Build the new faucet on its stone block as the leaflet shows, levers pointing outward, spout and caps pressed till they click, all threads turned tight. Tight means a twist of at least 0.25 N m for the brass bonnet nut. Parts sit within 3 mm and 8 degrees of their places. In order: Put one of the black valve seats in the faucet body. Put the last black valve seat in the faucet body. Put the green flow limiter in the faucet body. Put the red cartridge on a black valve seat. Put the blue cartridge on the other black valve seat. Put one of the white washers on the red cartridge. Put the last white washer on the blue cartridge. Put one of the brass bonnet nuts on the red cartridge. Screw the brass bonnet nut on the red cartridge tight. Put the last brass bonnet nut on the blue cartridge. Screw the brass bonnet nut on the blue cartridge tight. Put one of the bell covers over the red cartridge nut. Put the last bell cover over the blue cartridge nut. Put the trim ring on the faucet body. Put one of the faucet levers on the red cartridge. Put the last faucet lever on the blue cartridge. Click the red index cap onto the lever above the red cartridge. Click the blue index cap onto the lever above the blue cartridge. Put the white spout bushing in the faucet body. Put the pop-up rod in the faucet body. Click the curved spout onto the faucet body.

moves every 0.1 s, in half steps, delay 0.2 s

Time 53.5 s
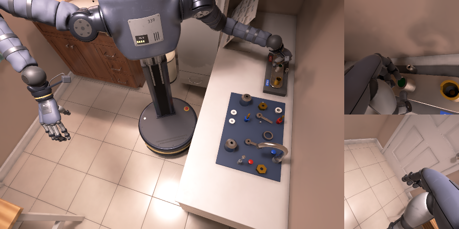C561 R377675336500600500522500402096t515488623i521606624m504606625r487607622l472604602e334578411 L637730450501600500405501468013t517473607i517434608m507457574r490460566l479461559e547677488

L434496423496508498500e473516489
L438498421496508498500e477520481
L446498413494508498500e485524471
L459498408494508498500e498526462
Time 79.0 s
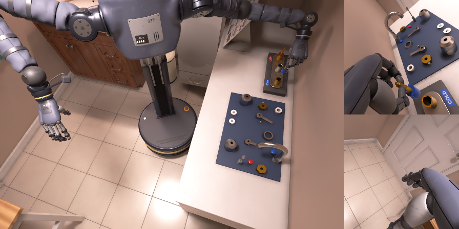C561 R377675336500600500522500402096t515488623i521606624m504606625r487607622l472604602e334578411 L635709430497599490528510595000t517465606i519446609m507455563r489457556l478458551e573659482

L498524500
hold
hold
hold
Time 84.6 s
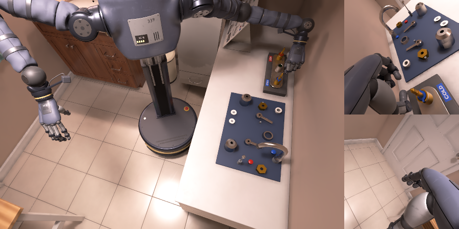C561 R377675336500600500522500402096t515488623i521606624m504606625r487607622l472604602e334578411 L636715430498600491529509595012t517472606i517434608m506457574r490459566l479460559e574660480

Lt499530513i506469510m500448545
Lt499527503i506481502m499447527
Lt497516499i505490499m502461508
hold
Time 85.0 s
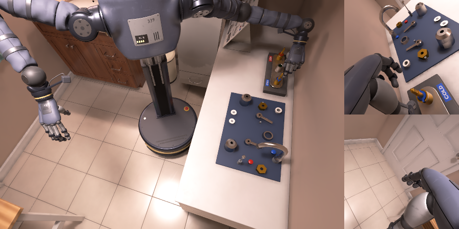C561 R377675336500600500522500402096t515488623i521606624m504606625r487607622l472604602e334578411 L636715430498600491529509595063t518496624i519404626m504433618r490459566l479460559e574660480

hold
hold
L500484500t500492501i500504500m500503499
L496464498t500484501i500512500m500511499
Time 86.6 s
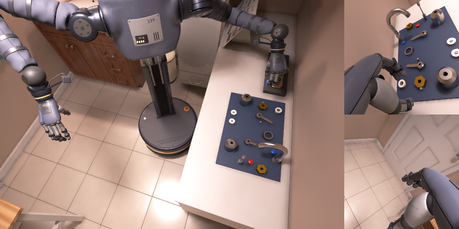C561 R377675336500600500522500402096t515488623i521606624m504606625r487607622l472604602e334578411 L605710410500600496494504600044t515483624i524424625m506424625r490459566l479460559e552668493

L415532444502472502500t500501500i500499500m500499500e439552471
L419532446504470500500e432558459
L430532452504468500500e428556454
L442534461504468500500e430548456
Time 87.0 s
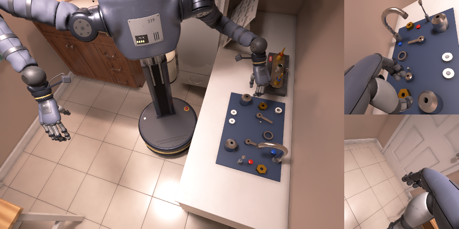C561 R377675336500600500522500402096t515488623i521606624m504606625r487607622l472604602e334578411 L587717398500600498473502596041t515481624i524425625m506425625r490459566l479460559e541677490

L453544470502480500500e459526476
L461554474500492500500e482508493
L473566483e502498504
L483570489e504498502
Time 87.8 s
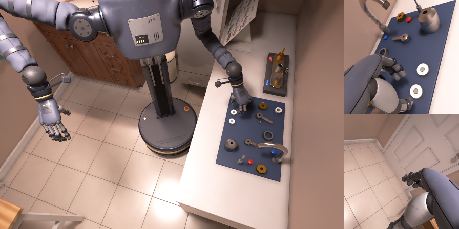C561 R377675336500600500522500402096t515488623i521606624m504606625r487607622l472604602e334578411 L569738387500600500453500588043t515482624i524424625m506424625r490459566l479460559e527687482

hold
hold
L498510502
L494522502
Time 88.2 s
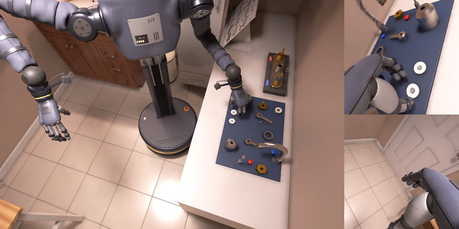C561 R377675336500600500522500402096t515488623i521606624m504606625r487607622l472604602e334578411 L569741387500600500453500588043t515482624i524424625m506424625r490459566l479460559e527687482

L496528502e500502500
L500528502e508500500
L502524502e508498500
L500520500
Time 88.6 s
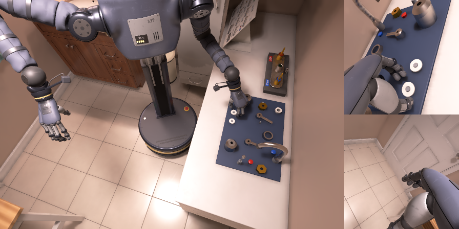C561 R377675336500600500522500402096t515488623i521606624m504606625r487607622l472604602e334578411 L568746387500600500453500588043t515482624i524424625m506424625r490459566l479460559e526687482

hold
hold
hold
Lt500495500i500504500m500504500
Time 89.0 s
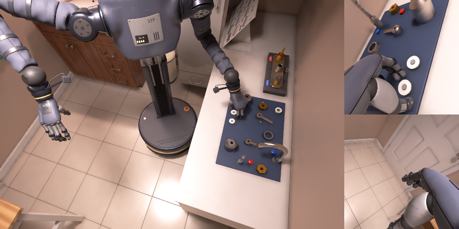C561 R377675336500600500522500402096t515488623i521606624m504606625r487607622l472604602e334578411 L568749387500600500453500588043t515482624i524424625m506424625r490459566l479460559e527687481

hold
Lt500495500i500504500m500504500
Lt500496500i500504500m500504500
Lt500496500i500504500m500504500
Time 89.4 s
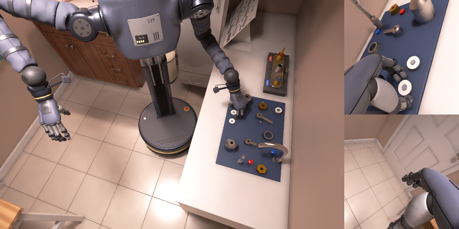C561 R377675336500600500522500402096t515488623i521606624m504606625r487607622l472604602e334578411 L568749387500600500453500588035t515478624i524427625m506427625r490459566l479460559e527687481

Lt500496500i500504500m500504500
Lt500496500i500504500m500504500
Lt500501500i500504500m500504500
Lt500497499i500501500m500501500
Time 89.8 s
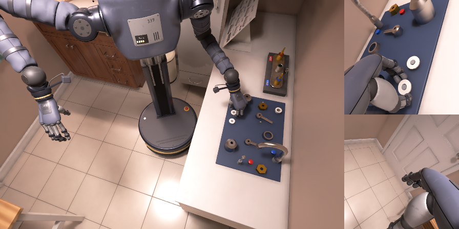C561 R377675336500600500522500402096t515488623i521606624m504606625r487607622l472604602e334578411 L568749387500600500453500588028t515474625i524432625m506431625r490459566l479460559e527687481

Lt501491498i500502499m500502499r500500498l500500499
Lt501485496i499503499m500503498r500500497l501500497
Li499505499m500505498
Lt501489497r500500497
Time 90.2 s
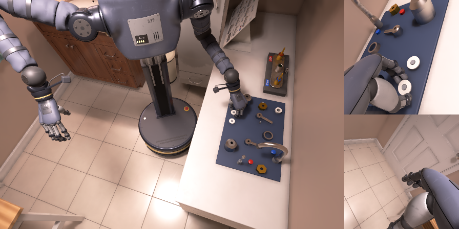C561 R377675336500600500522500402096t515488623i521606624m504606625r487607622l472604602e334578411 L568749387500600500453500588026t515474624i524433625m506432625r490459565l478460559e527687481

Lt500492499i500504499m500504499r500500497l501500498
Ll500500498
Lr500500497l500500498
Lt500491498l500500498
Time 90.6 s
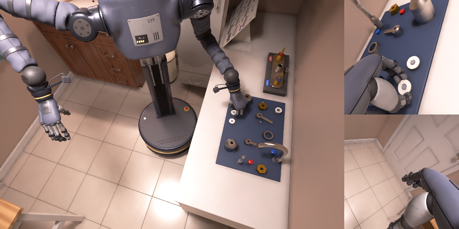C561 R377675336500600500522500402096t515488623i521606624m504606625r487607622l472604602e334578411 L568749387500600500453500588025t515473624i524433625m506432625r490459561l479460555e527687481

hold
Lr500499498l500499498
hold
hold
Lr500499499l500499499
hold
hold
Lt501491498r500499499
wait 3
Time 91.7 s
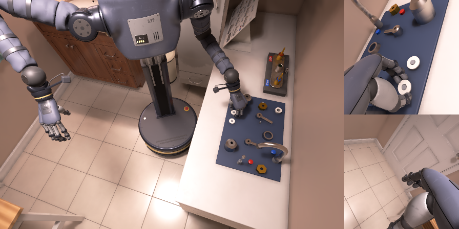C561 R377675336500600500522500402096t515488623i521606624m504606625r487607622l472604602e334578411 L568749387500600500453500588025t515473625i524433625m506432625r490457556l478459551e527687481

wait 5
L500486500
L500466500
L500440502
L502420502t500496499i500502500m500503500
L513418513502498500500t499503502i500500501m500501501r500502510l501502508
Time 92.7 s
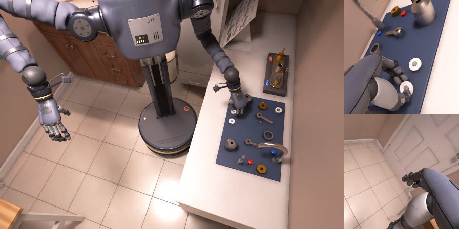C561 R377675336500600500522500402096t515488623i521606624m504606625r487607622l472604602e334578411 L568746387500600500453500588015t516466623i524436624m506435624r490457556l478459551e527687482

L513450515t499502502i500502501m500502501
Lt499501502i500502501m500503501
Lt499496500i500504500m500504500
L500500500t500495500i500505500m500505500
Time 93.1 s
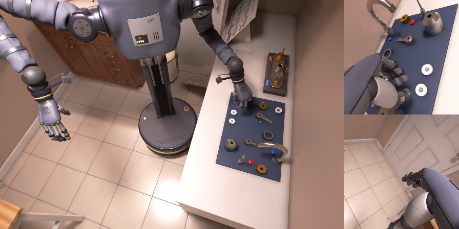C561 R377675336500600500522500402096t515488623i521606624m504606625r487607622l472604602e334578411 L569731389500600500453500588014t516466624i524437625m506437625r490460564l479461557e531684485

Lt500495500i500505500m500505500
Lt500496500i500505500m500505500
L500500500t500499500i500502500m500499500
L498492498t500513500i500490500m500489500
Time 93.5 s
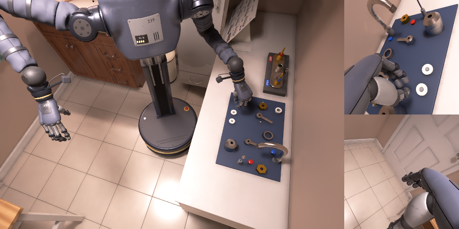C561 R377675336500600500522500402096t515488623i521606624m504606625r487607622l472604602e334578411 L570731389500600501453499588004t515462625i524442626m506443625r490459566l479461559e531684485

L496482494500500498500t500522500i500480500m500480500
L493508490502500496500m500483500
L489552487502502496500i500489500
L490568492500502496500
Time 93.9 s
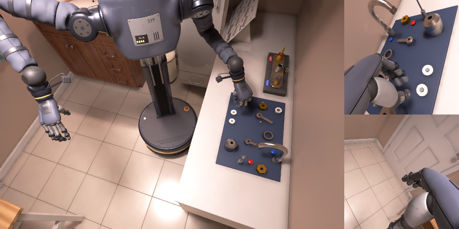C561 R377675336500600500522500402096t515488623i521606624m504606625r487607622l472604602e334578411 L569729389501600501453500588021t515471625i524435626m506434625r490459566l479461559e531684485

L496556498
L500532500
hold
hold
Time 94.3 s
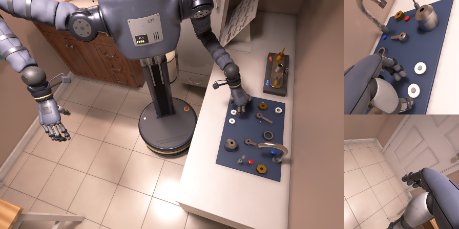C561 R377675336500600500522500402096t515488623i521606624m504606625r487607622l472604602e334578411 L568740387503600501453500588043t515482625i524424626m506424625r490459566l479461559e527687483

hold
L500512500502500500500
L500522500
L500528500
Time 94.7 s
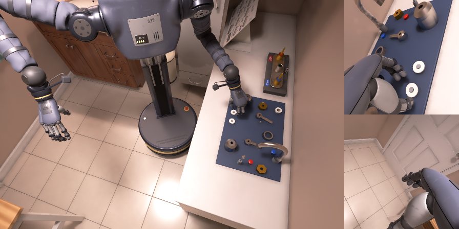C561 R377675336500600500522500402096t515488623i521606624m504606625r487607622l472604602e334578411 L568742387503600501453500588043t515482625i524424626m506424625r490459566l479461559e527687482

L500528502
L500522500
L500518500
L500510500
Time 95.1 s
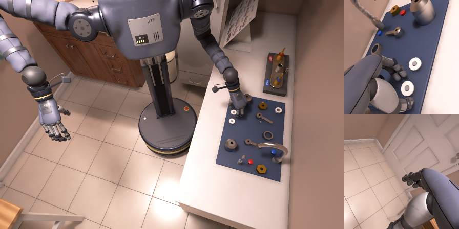C561 R377675336500600500522500402096t515488623i521606624m504606625r487607622l472604602e334578411 L568747387503600502453500588043t515482625i524424626m506424625r490459566l479461559e526688481

hold
hold
Lt500493500i500506500m500505500
hold
Li500506500m500505500
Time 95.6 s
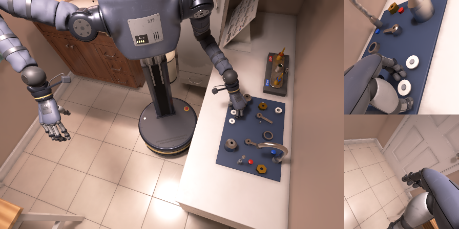C561 R377675336500600500522500402096t515488623i521606624m504606625r487607622l472604602e334578411 L568749387503600502453500588043t515482625i524424626m506424625r490459566l479461559e526688481

Lt500495500i500506500m500505500
Lt500495500i500506500m500505500
Li500506500m500505500
Lt500497499i500502499m500501499
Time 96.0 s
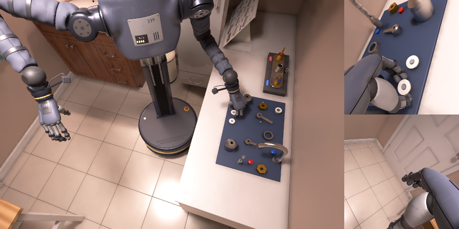C561 R377675336500600500522500402096t515488623i521606624m504606625r487607622l472604602e334578411 L568749387503600502453500588029t515475625i524431626m506430625r490459566l479461559e526688481

Lt501492498i499503499m500502499r500500499l500500499
Lt501486496i499505498m500504498r500500497l500500497
Lt501486496i499507498m500506498
Li499508498r500500497
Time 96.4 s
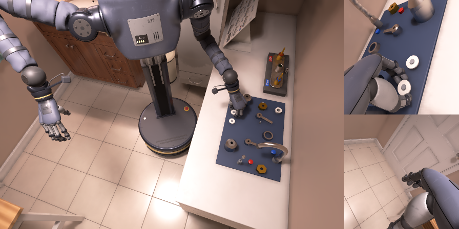C561 R377675336500600500522500402096t515488623i521606624m504606625r487607622l472604602e334578411 L568749387503600502453500588026t515474625i524434626m506432625r490459566l479461559e526688481

Lm500507498r500500497l501499498
Ll501499498
Lr500500497l501499498
Li499507498l500500498
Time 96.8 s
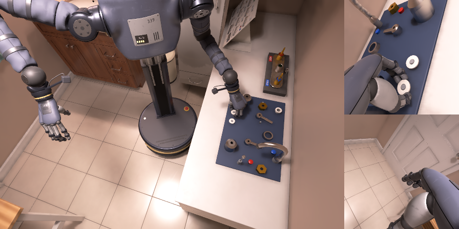C561 R377675336500600500522500402096t515488623i521606624m504606625r487607622l472604602e334578411 L568749387503600502453500588025t515473624i524434625m506432625r490459562l479460556e526688481

Lr500499497l500500498
hold
Lr500499498l500499498
hold
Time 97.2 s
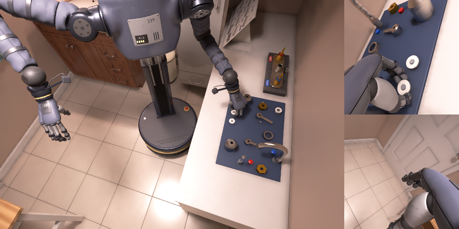C561 R377675336500600500522500402096t515488623i521606624m504606625r487607622l472604602e334578411 L568749387503600502453500588024t515473624i524435625m507432625r490459558l479460553e526688481

Lr499499498
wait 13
L502484500
L502466500
L500440500
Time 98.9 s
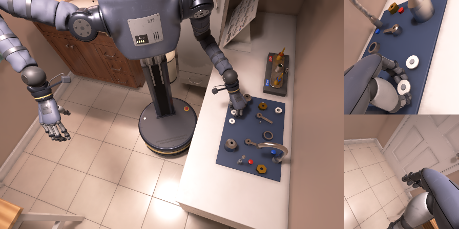C561 R377675336500600500522500402096t515488623i521606624m504606625r487607622l472604602e334578411 L568749387503600502453499588024t515473624i524435625m507432625r490458556l478459551e526688481

L502420504
L513416515500498500500
L527424529500494500500
L538450542500482500500
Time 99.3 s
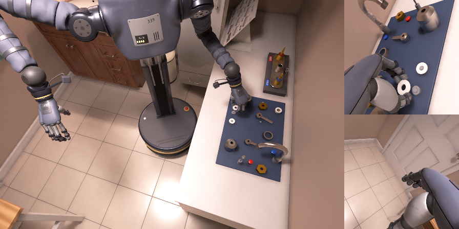C561 R377675336500600500522500402096t515488623i521606624m504606625r487607622l472604602e334578411 L568735388503600502453500588024t515473624i524435625m507433625r490458556l478459551e528686483

L548474550500468500500
L557486563500462502500t502487497r500499500
L564486573500462500500
L570486580502462500500e491482524
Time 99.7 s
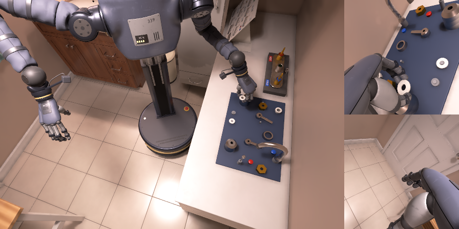C561 R377675336500600500522500402096t515488623i521606624m504606625r487607622l472604602e334578411 L577725397503600502439500579024t515473624i524435625m507432625r490458556l478459551e528683488

L570486578502462500500e499482522
L570486578500462500500e497488516
L570488578500462498500
L570486578500462498500
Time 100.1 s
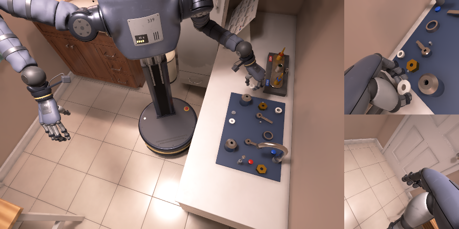C561 R377675336500600500522500402096t515488623i521606624m504606625r487607622l472604602e334578411 L592722414501600503419499559024t516473624i524435625m507433625r490457556l478459551e526680492

L570486576502462500500
L570486576502462500500
L570486578500464500500
L570486578500464500500
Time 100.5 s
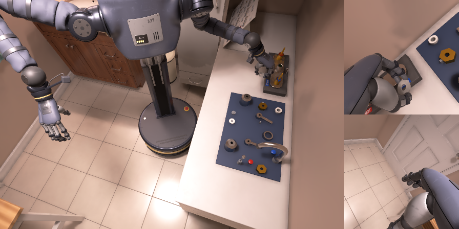C561 R377675336500600500522500402096t515488623i521606624m504606625r487607622l472604602e334578411 L607719430500600503406499534024t516473624i524435625m507433625r490457556l478459551e526679493

L570486578502462498500
L570484576502462498500
L568484577502462500500
L568486577500462500500
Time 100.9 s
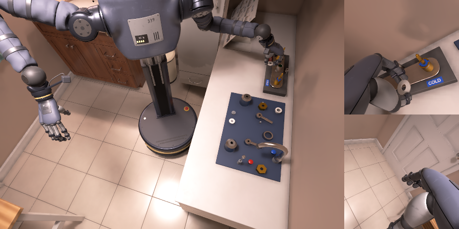C561 R377675336500600500522500402096t515488623i521606624m504606625r487607622l472604602e334578411 L622716447500600503400499506024t516473624i524435625m507433625r490457556l478459551e531679492

L570486578500462498500e546490492
L570486578502462498500
L568486575502464500500
L561490567502466500500
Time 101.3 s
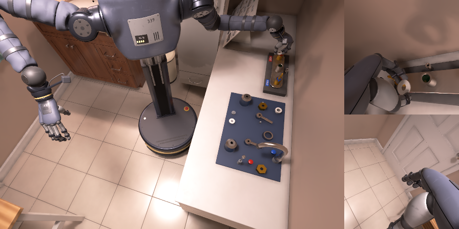C561 R377675336500600500522500402096t515488623i521606624m504606625r487607622l472604602e334578411 L638713464499600503402499478024t516473624i524435625m507433625r490457556l478459551e540678490

L551496555502470498500
L532514536502480498500
L515526517
L504520506500500500500
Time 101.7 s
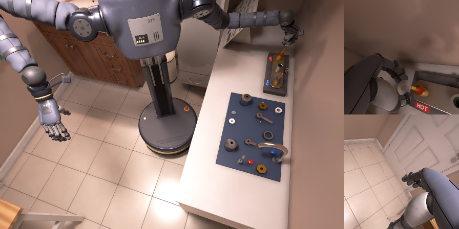C561 R377675336500600500522500402096t515488623i521606624m504606625r487607622l472604602e334578411 L650712477498600503410499456024t516473624i524435625m507433625r490457556l478459551e550676487

hold
hold
L498510498
L498522498
